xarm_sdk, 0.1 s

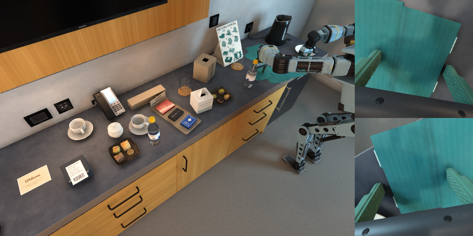R 507 -120 14, 0 3 -100, 12 99 3, 99. L 555 320 14, 0 -4 -100, 12 99 -4, 100. Base. Camera -323 1529 1082, 56 -32 -76, -49 -87 0
right.set_servo_cartesian([507.2, -120.3, 13.5, 178.4, 0.0, 173.1])
right.set_gripper_position(768)
left.set_servo_cartesian([555.2, 320.2, 14.2, -177.8, 0.5, 172.9])
left.set_gripper_position(774)
base.move(0.0, 0.0, 0.0)

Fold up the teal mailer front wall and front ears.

right.set_servo_cartesian([508.3, -108.6, 11.5, 177.2, -0.2, 173.0])
right.set_gripper_position(770)
left.set_servo_cartesian([553.7, 307.5, 13.2, -176.6, 0.3, 172.8])
left.set_gripper_position(776)
